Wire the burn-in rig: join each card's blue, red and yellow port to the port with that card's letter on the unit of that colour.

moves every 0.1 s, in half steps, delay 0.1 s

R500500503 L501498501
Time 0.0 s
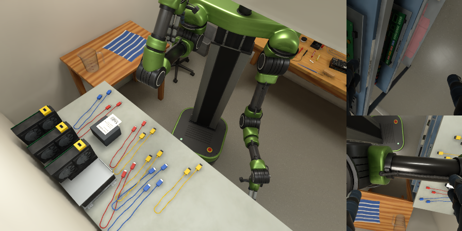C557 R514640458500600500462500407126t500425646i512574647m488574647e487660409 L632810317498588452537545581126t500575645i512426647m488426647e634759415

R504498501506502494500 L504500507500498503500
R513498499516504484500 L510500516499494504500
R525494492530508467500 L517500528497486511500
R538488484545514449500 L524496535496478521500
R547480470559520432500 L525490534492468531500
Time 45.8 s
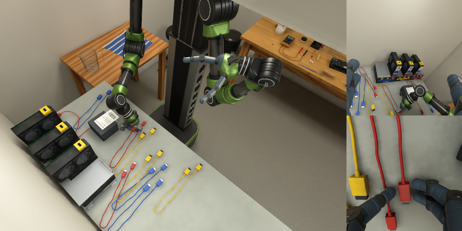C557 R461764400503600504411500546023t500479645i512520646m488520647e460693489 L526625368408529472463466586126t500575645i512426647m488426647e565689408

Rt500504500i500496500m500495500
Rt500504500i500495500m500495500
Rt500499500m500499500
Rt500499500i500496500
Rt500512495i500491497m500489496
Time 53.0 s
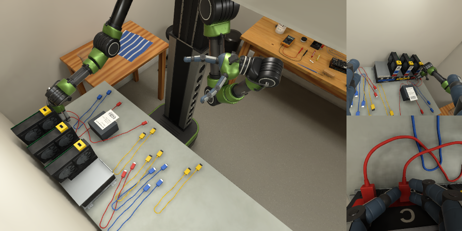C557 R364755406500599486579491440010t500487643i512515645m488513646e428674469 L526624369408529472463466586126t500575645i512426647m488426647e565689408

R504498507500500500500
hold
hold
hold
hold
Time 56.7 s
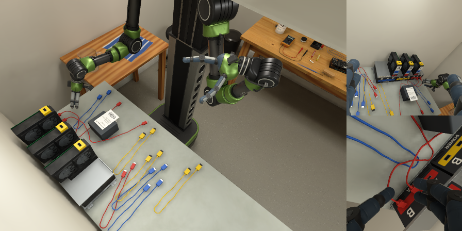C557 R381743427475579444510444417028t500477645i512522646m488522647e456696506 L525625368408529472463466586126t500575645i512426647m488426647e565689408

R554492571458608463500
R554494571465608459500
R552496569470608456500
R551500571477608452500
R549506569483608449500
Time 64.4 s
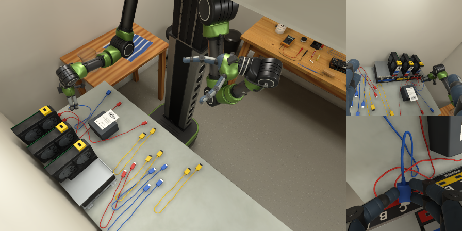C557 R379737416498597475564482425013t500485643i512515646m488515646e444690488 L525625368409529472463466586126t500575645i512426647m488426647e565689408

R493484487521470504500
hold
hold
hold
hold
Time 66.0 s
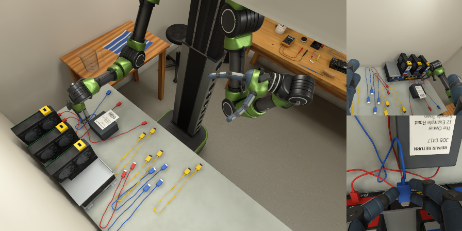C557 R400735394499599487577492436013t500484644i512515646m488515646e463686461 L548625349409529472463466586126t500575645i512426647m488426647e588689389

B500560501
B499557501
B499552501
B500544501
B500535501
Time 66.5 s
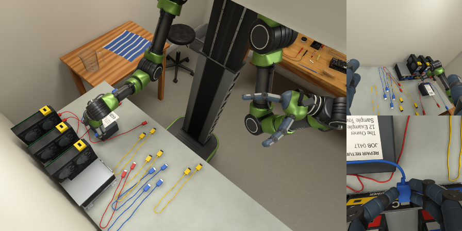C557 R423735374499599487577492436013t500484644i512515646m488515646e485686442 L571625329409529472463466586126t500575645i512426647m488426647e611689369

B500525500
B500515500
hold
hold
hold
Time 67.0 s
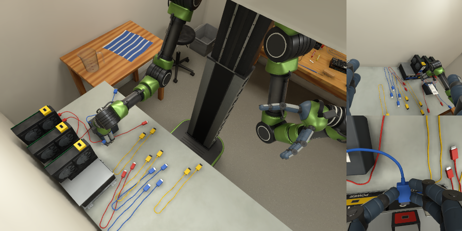C557 R432735366499599487577492436013t500484644i512515646m488515646e494686434 L580625321409529472462466586126t500575645i512426647m488426647e619689362

hold
hold
hold
hold
hold
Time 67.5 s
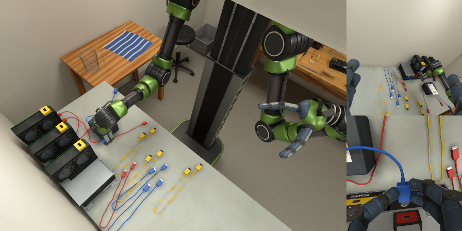C557 R432735366499599487577492436013t500484644i512515646m488515646e494686434 L580625322409529472462466586126t500575645i512426647m488426647e619689362

hold
hold
hold
hold
hold
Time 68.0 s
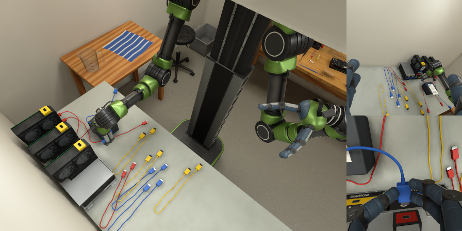C557 R431735366500599487577492436013t500484644i512515646m488515646e494686434 L580625322409529472462466586126t500575645i512426647m488426647e619689362

L500500503
R500498503e497504497 L500504503e499506499
Re497512497 L499512504e499514499
R500496503e496522496 L500522506e499526499
Re496532493 L500532506e499534499
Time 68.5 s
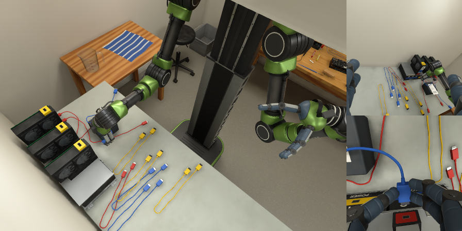C557 R432735366500599487577492436013t500484644i512515646m488515646e494687434 L580625322409529472462466586126t500575645i512426647m488426647e619689362

Re496538493 L501540504e499544499
Re494544492 L500548503e500550497
Re493548490 L500552503e500554497
Re492550489 L500554503e500556497
Re492548489 L500554503e500556497
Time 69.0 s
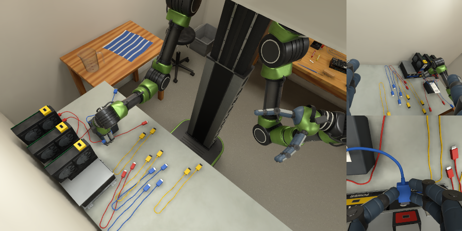C557 R432734366500599487577492436013t500484644i512515646m488515646e493696432 L580634322409529472462466586126t500575645i512426647m488426647e619699362

Re492546489 L500552503e499554499
R500500503e492542489 L501548504e499550499
Re492536489 L500542506e499544499
Re493528490 L500534506e499536499
R500500503 L499524504e499526499
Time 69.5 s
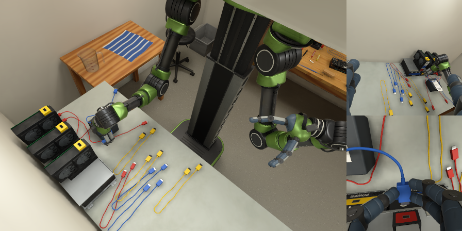C557 R432735366499599487577492437013t500484644i512515646m488515646e492703431 L580643322409529472462466586126t500575645i512426647m488426647e619707362

hold
Rt500528486i500473486m500472485
hold
hold
R499506501
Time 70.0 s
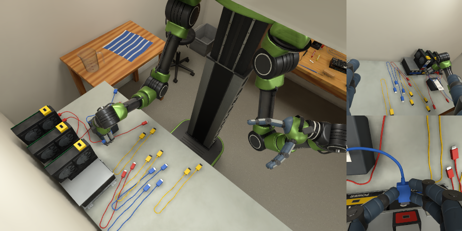C557 R432735366499599487577492436013t500484644i512515646m488514646e492706430 L580646322409529472462466586126t500575645i512426647m488426647e619710362

R496514499
R492526494
R487538490
R484550487
R482556484
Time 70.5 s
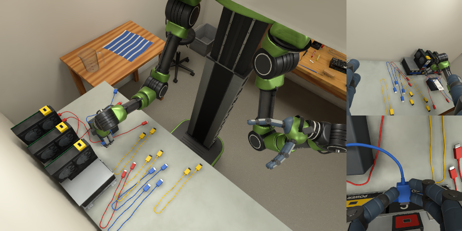C557 R430740365500599487577492436013t500484644i512515646m488514646e491705430 L580646322409529472462466586126t500575645i512426647m488426647e619710362

R480558483497500500500
R480558483
R482556484
R483554486 L501498504
R487544490
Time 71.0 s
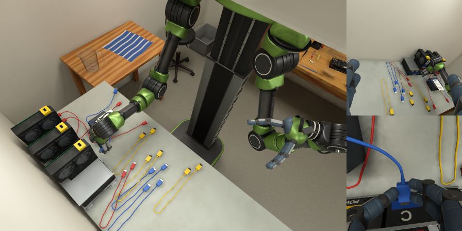C557 R427750361500599486577491437013t500484644i512515646m488514646e490704429 L580646322409529472462466586126t500575645i512426647m488426647e619710362

R490532493
hold
hold
hold
hold
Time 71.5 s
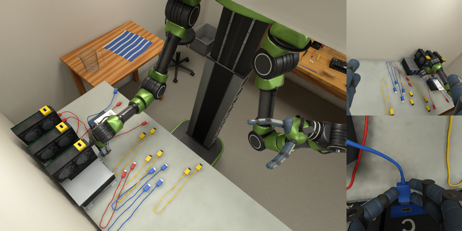C557 R425755360500599486577491437013t500484644i512515646m488514646e489703427 L580646322409529472462466586126t500575645i512426647m488426647e619710362

R496498496
R493496490
R489494486
R487498487
R490502490
R490506493
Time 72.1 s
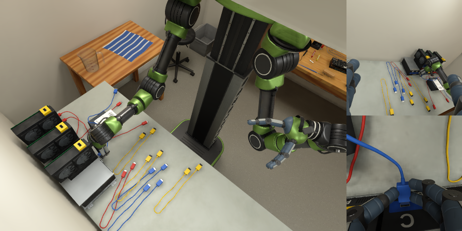C557 R424754358500599486577491437013t500484644i512515645m488514646e488702425 L580646322409529472462466586126t500575645i512426647m488426647e619710362

R492506492
R489502489
R482500482497500503500
R473498473
R473498473496500504500
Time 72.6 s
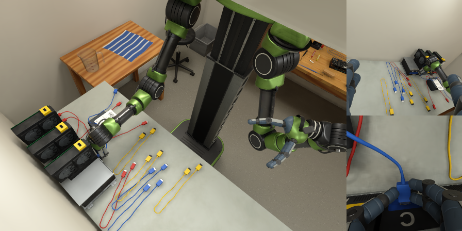C557 R422755356500599486577491437013t500484644i512515645m488514646e486699423 L580646323409529472462466586126t500575645i512426647m488426647e619710362

R477498477t500531482i500475488m500475488
R493498496499500501500
R503500506
R504500507500500500500
hold
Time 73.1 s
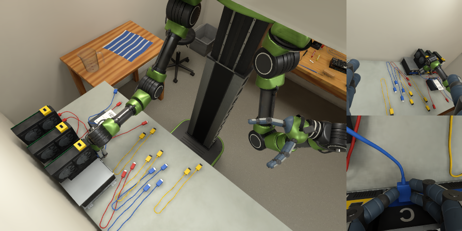C557 R422755355499599486577492437013t500485643i512515646m488515646e485699422 L580646322409529472462466586126t500575645i512426647m488426647e619710362

hold
hold
hold
hold
Rt500524488i500480492m500480491
Rt500508497i500493498m500493498
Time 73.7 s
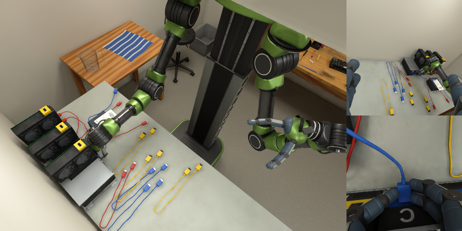C557 R422755356499599486577492436013t500485643i512515646m488515646e486699423 L580646322409529472462466586126t500575645i512426647m488426647e619710362

Rt500499500i500501500m500501500
Rt500498500i500502500m500502500
R501500504t500497500i500503500m500503500
hold
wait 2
R500496503i500502500m500503500
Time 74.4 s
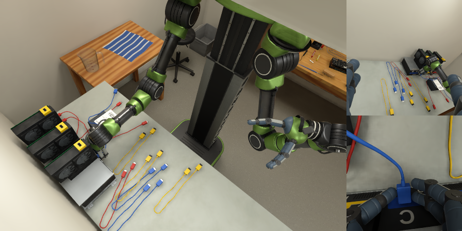C557 R422755356499599486577492437021t500480644i512519646m488518646e486700423 L580646322409529472462466586126t500575645i512426647m488426647e620710362

R503488506t500498501
R508478511497502500500t500497501i500503500m500504500
R518462524494504500500t500496501i500503500
R531448537487510501500
R542444548472524503500
R551448554453542504500
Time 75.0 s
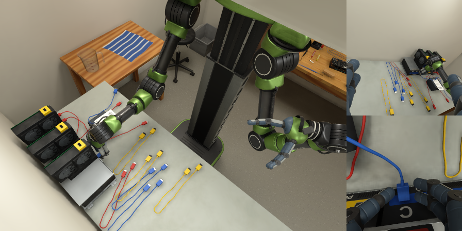C557 R425750359498598483575490435029t500477645i512523646m488523646e490704429 L580646322409529472462466586126t500575645i512426647m488426647e620710362

R555458555438560503500
R558466555426572500500
R559470554424582491500
R561470552422588484500
R565470551426592477500
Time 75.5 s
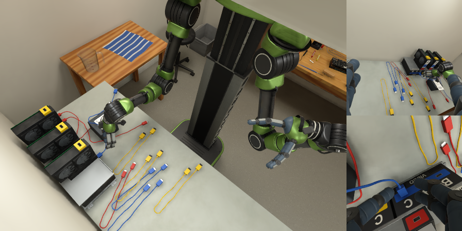C557 R434743367485586451549464421030t500476645i512523646m488523646e501714446 L580646322409529472462466586126t500575645i512426647m488426647e619710362

R568470551431594470500
R572474550436594462500
R574476548442594456500
R578480547448594448500
R581486544456596442500
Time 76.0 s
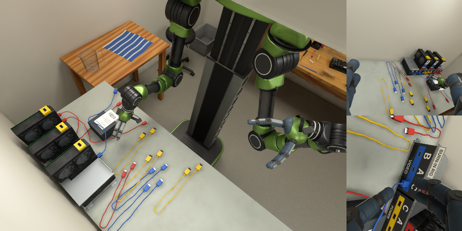C557 R446737375462564433492426434030t500476645i512523646m488523646e515719465 L580646322409529472462466586126t500575645i512426647m488426647e619710362

R582496542463596435500
R581506538473594431500
R574522534483594426500
R566534530494592424500
R555548527504592422500
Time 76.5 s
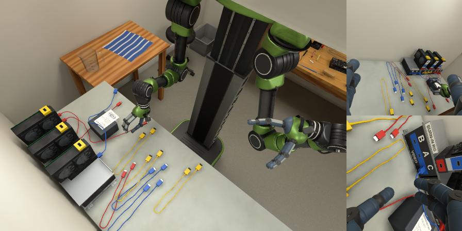C557 R461736382450567446432430477030t500476645i512523646m488523646e522719474 L580646322409529472462466586126t500575645i512426647m488426647e619710362

R544556521513590422500
R534562517523588421500
R525564514528586421500
R521562513535582422500
R517558511540576426500
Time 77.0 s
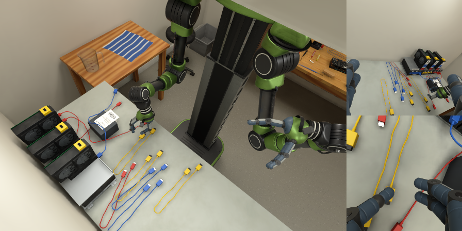C557 R470747387468592479407473523030t500476645i512523646m488523646e518719469 L580646322409529472462466586126t500575645i512426647m488426647e619710362

R511546508537560438500
R508534506530544453500
R504520504518526473500
R503508506510514487500
R501502504
